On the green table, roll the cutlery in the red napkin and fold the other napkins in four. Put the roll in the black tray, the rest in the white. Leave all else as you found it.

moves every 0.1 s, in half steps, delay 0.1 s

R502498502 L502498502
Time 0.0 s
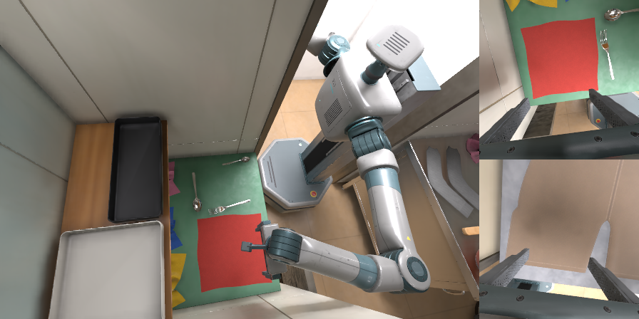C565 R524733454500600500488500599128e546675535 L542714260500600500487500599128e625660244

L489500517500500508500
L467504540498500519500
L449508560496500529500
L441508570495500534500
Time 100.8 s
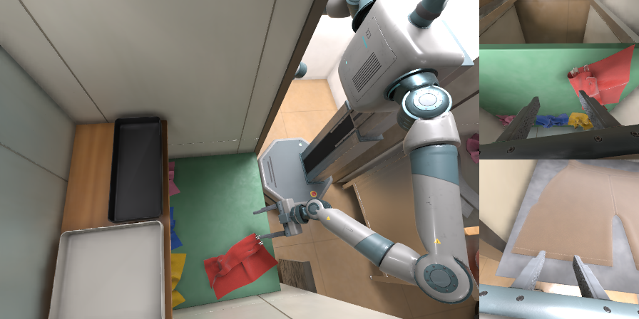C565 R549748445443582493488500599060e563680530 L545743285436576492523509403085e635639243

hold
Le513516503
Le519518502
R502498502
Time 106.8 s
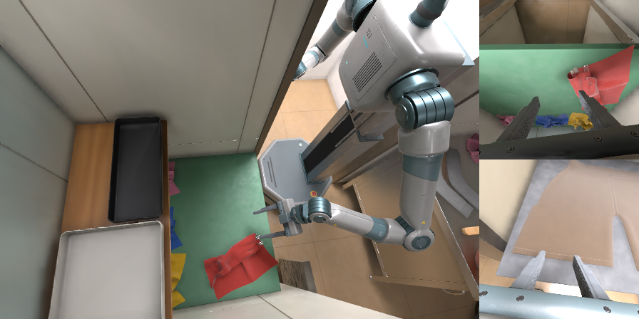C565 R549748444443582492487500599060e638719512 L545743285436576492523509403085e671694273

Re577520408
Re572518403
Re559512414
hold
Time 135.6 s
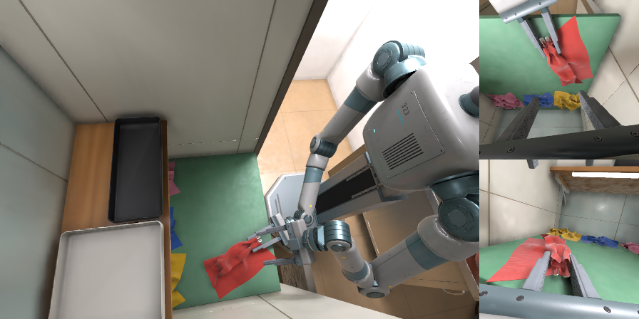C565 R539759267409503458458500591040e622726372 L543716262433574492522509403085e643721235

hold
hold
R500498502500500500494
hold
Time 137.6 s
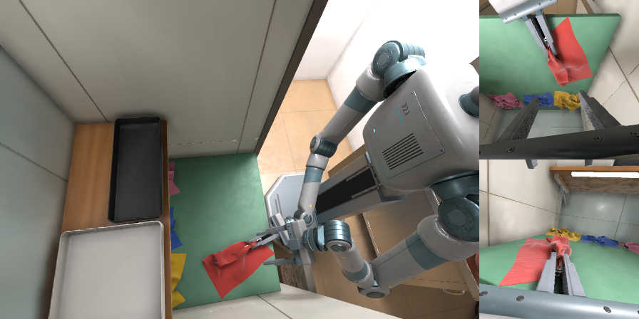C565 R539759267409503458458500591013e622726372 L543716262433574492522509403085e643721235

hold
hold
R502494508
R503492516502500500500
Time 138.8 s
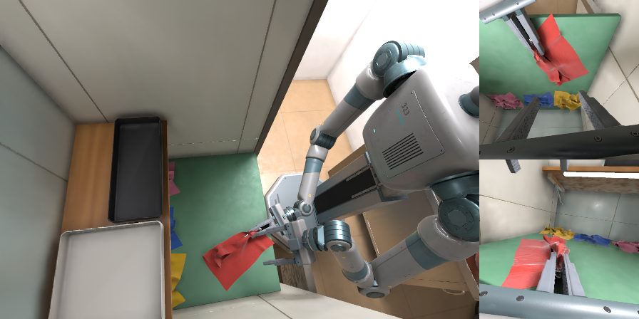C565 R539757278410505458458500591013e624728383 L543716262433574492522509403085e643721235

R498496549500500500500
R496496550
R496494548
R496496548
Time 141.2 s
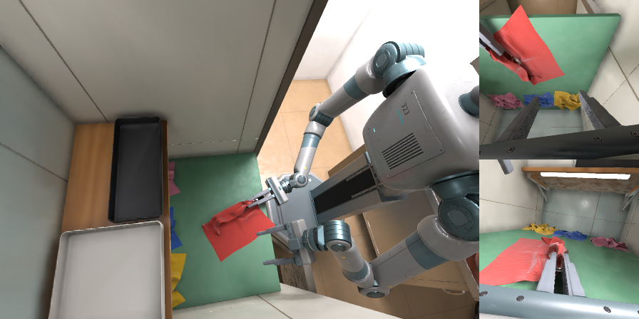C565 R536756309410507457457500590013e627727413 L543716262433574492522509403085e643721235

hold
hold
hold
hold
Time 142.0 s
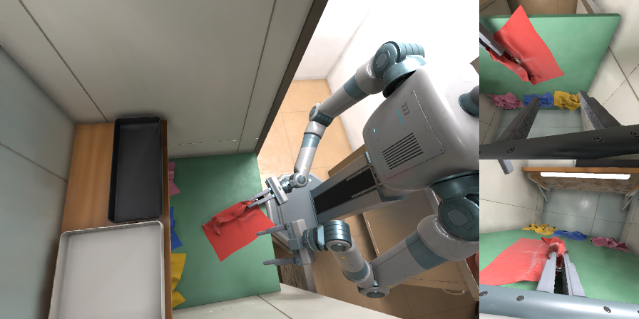C565 R536756309410507457457500590013e627727414 L543716262433574492522509403085e643721235

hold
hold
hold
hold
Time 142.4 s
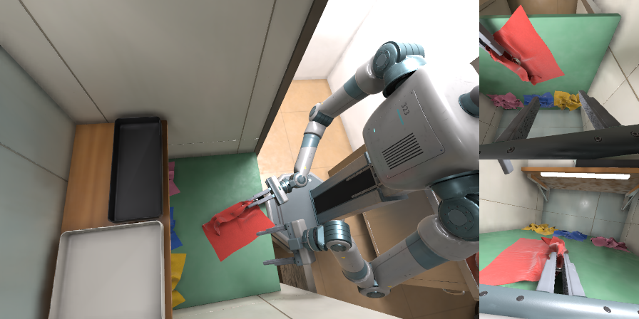C565 R536756309410507457457500590013e627727414 L543716262433574492522509403085e643721235

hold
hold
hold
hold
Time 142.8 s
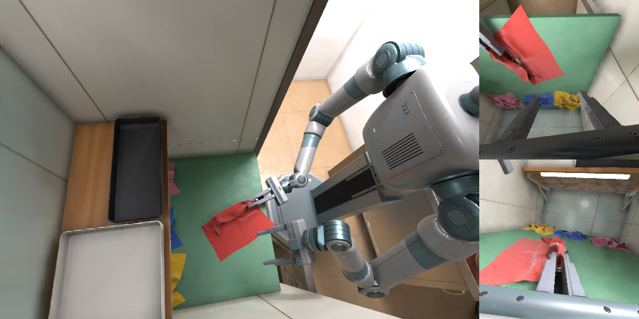C565 R536756309410507457457500590013e627727414 L543716262433574492522509403085e643721235

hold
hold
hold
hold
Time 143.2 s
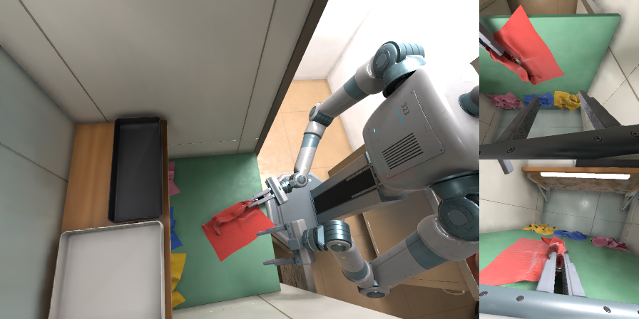C565 R536756309410507457457500590013e627727414 L543716262433574492522509403085e643721235

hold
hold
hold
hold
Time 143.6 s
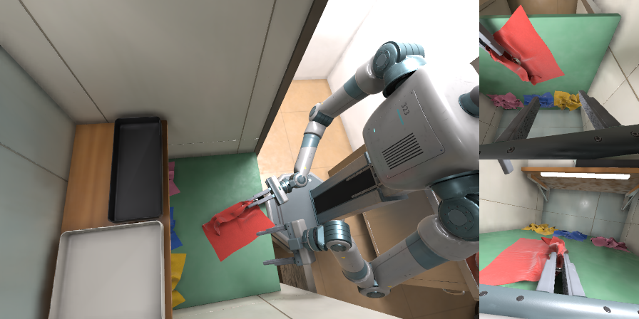C565 R536756309410507457457500590013e627727414 L543716262433574492522509403085e643721235

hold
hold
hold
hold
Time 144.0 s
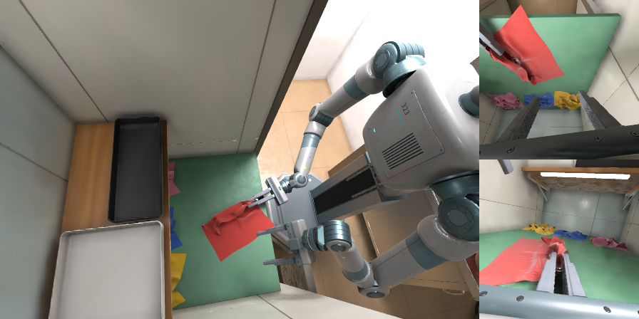C565 R536756309410507457457500590013e627727414 L543716262433574492522509403085e643721235

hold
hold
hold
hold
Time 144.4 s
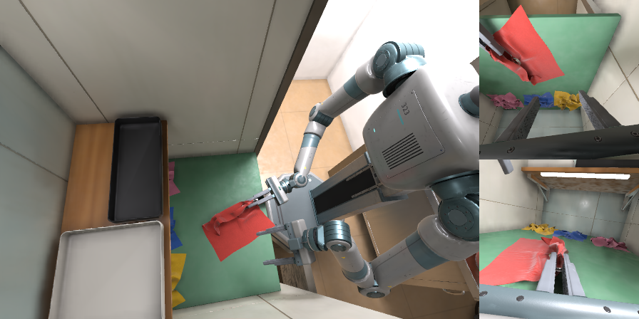C565 R536756309410507457457500590013e627727414 L543716262433574492522509403085e643721235

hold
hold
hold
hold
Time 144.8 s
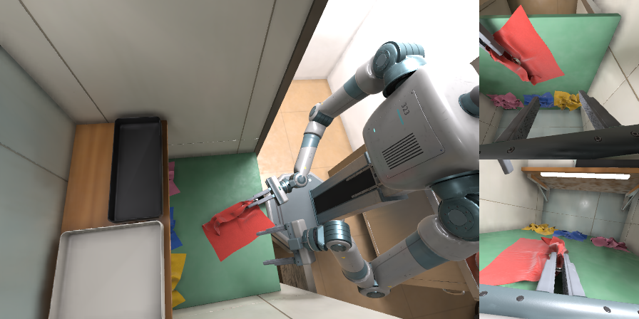C565 R536756309410507457457500590013e627727414 L543716262433574492522509403085e643721235

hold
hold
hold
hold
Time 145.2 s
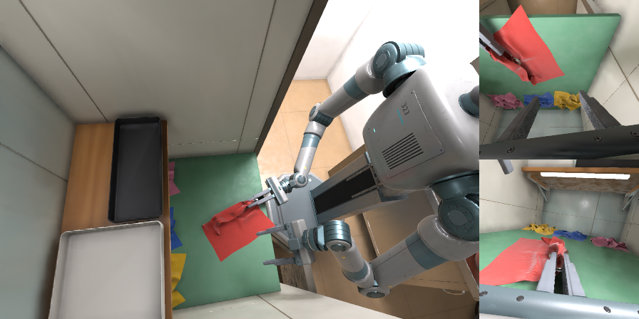C565 R536756309410507457457500590013e627727414 L543716262433574492522509403085e643721235

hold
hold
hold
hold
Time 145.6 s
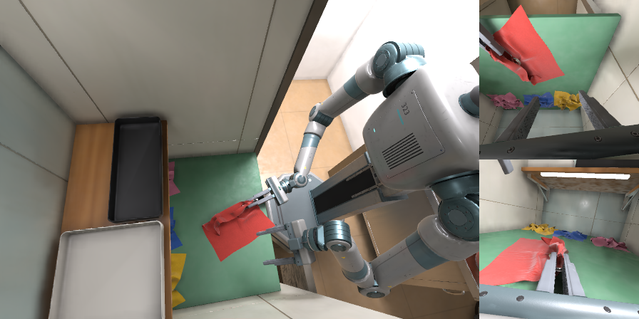C565 R536756309410507457457500590013e627727414 L543716262433574492522509403085e643721235

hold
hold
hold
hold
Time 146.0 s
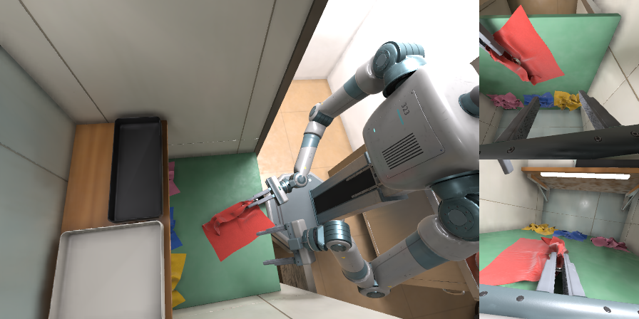C565 R536756309410507457457500590013e627727414 L543716262433574492522509403085e643721235

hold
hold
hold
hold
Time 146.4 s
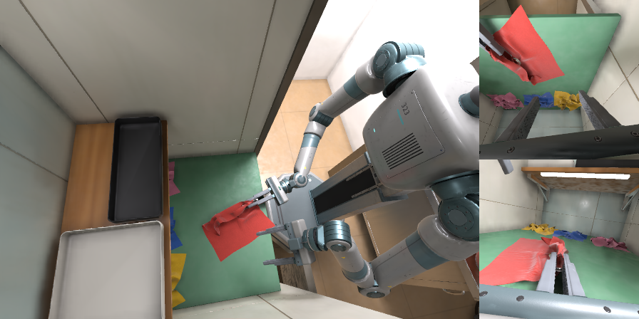C565 R536756309410507457457500590013e627727414 L543716262433574492522509403085e643721235

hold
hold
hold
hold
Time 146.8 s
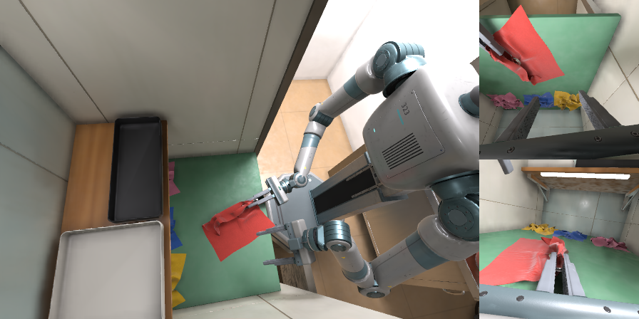C565 R536756309410507457457500590013e627727414 L543716262433574492522509403085e643721235

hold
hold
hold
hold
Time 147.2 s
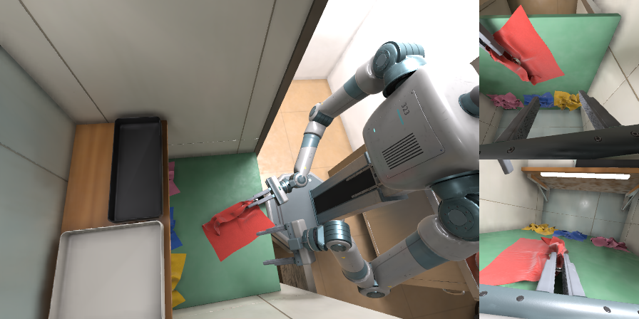C565 R536756309410507457457500590013e627727414 L543716262433574492522509403085e643721235

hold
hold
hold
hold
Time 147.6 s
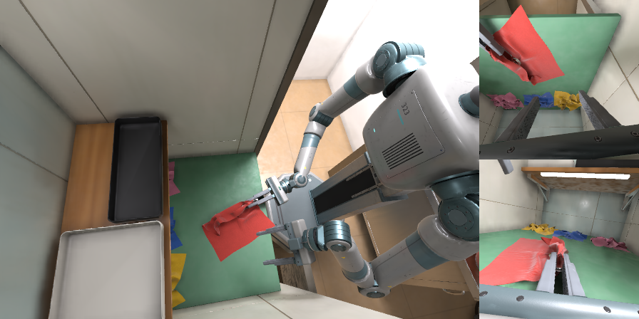C565 R536756309410507457457500590013e627727414 L543716262433574492522509403085e643721235

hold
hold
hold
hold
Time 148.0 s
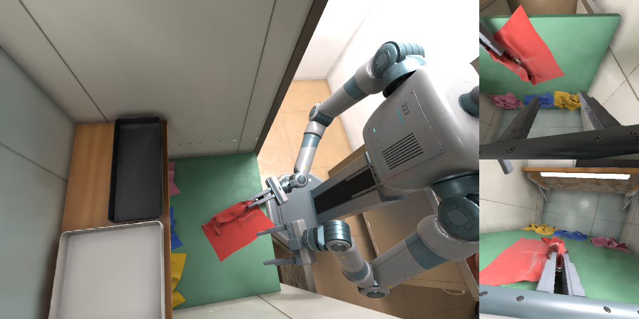C565 R536756309410507457457500590013e627727414 L543716262433574492522509403085e643721235

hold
R502498500513500505500
R504498497527498513500
R505498495538498516500
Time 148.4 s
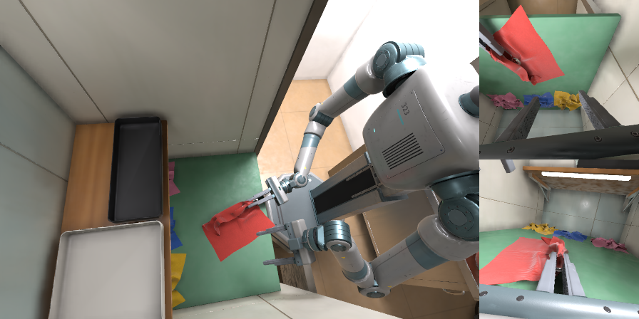C565 R536756309410507458457495590013e627727413 L543716262433574492522509403085e643721235

R505498495541498518500e491500496
R505498493541498518500
R503498493539496518500
R505500495539496518500
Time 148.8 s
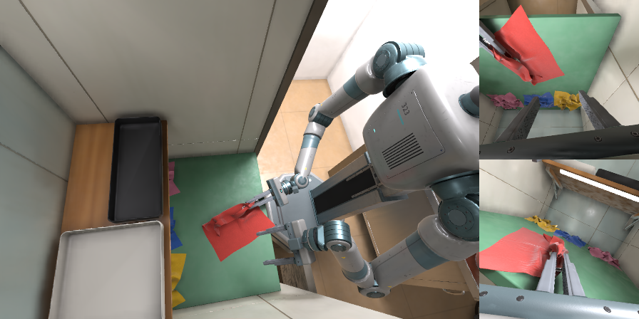C565 R537756308410507458458468585013e626727413 L543716262433574492522509403085e643721235

R505500495539496518500
R505498495541496518500
R505498495541496518500
R505498495539496518500
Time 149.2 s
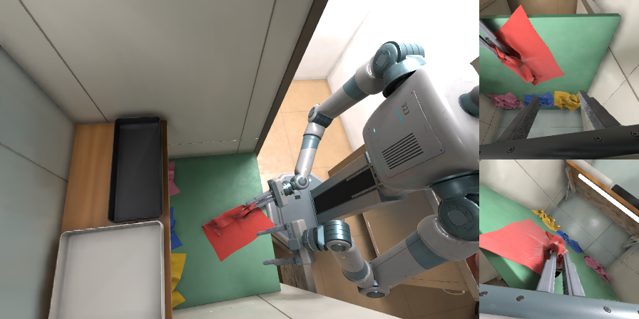C565 R537756307410507457461443573013e626727412 L543716262433574492522509403085e643721235

R505498495539498520500
R505498493539498520500
R505498493541496518500
R505500495541496518500
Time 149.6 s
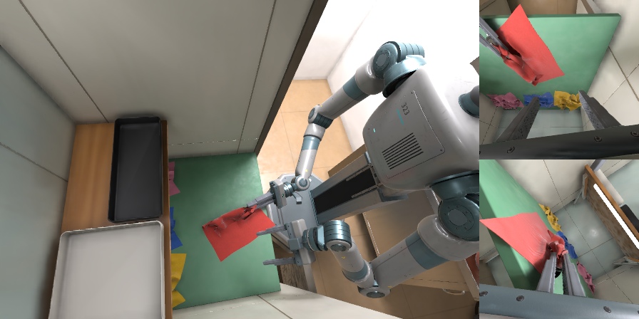C565 R538756305410506458469423555013e626727411 L543716262433574492522509403085e643721235

R505500495541496518500
R505500495539496518500
R505498495539496518500
R505500495539498518500
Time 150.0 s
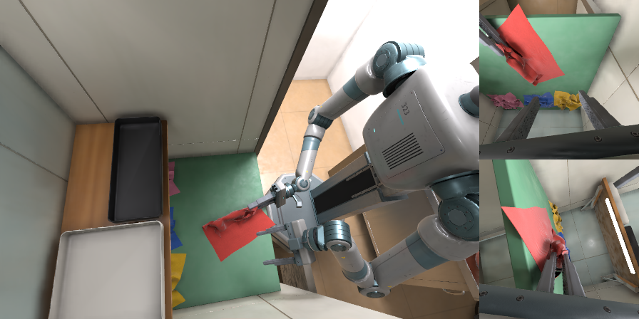C565 R539756304410507457478408533013e626727410 L543716262433574492522509403085e643721235

R505500495541498518500
R505500495541498518500
R505500495540496516500e491500498
R505498495538496516500
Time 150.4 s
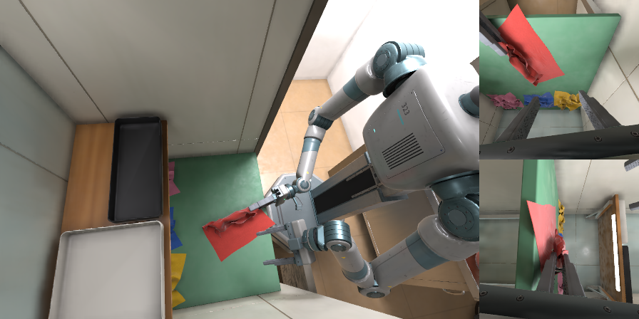C565 R539756303410506458489401508013e626728409 L543716262433574492522509403085e643721235

R503498495536496517500
R504498497525498511500
R502500498513500505500
hold
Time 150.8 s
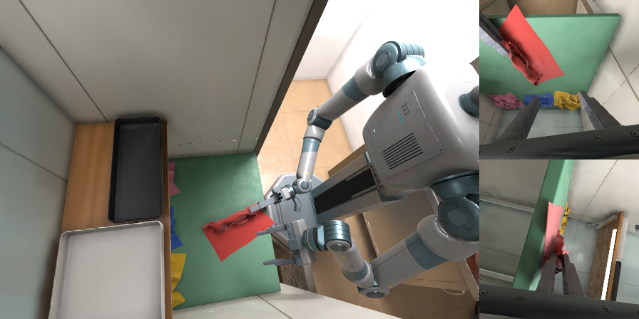C565 R540756302410507457498401489013e624728409 L543716262433574492522509403085e643721235

hold
hold
hold
hold
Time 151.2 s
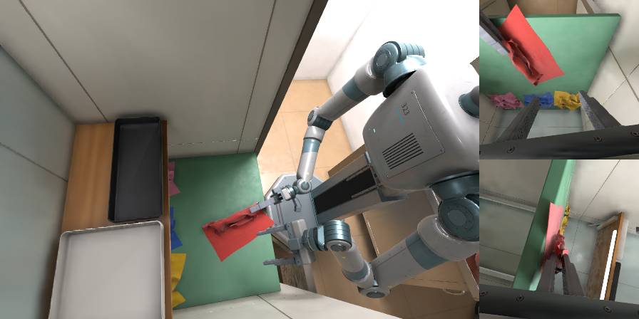C565 R540756302410507458499401488013e625728408 L543716262433574492522509403085e643721235

hold
hold
hold
hold
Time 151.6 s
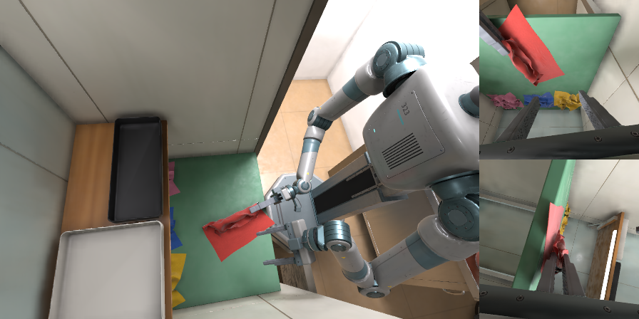C565 R540756302410507458499401488013e625728408 L543716262433574492522509403085e643721235

hold
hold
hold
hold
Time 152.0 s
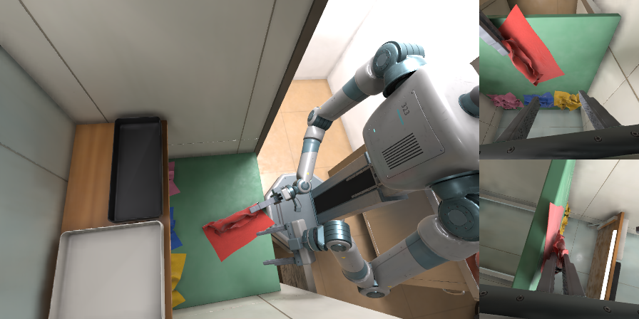C565 R540756302410507458499401488013e625728408 L543716262433574492522509403085e643721235

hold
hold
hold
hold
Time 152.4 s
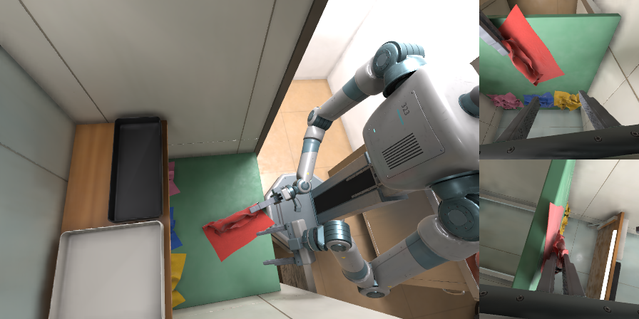C565 R540756302410507458499401488013e625728408 L543716262433574492522509403085e643721235

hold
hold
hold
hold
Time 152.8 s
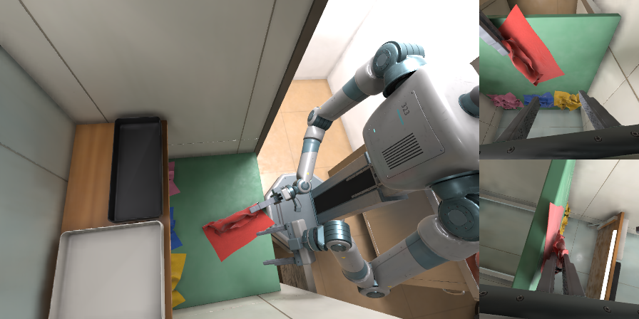C565 R540756302410507458499401488013e625728408 L543716262433574492522509403085e643721235

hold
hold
R502498500513498505500
R504498497529496512500
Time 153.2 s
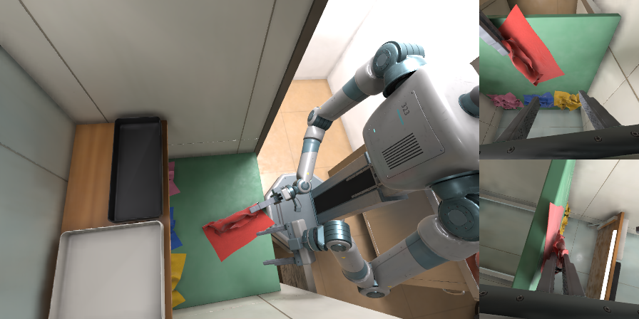C565 R540756302410507458499401487013e625728408 L543716262433574492522509403085e643721235

R505498495538496516500
R505500495541498518500
R505500495541498518500
R505500495541498518500
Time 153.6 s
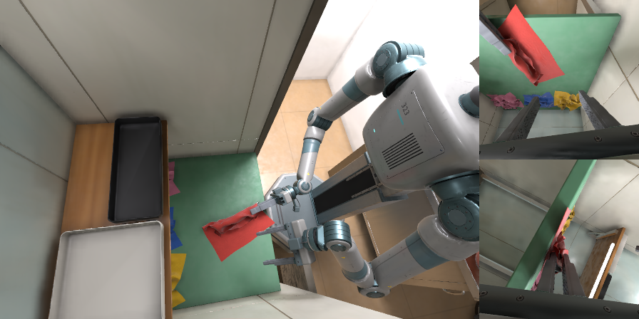C565 R540756301410507458509407465013e624728408 L543716262433574492522509403085e643721235

R505498495539496518500
R505498495539496518500
R503498495539496518500
R503498495539496518500
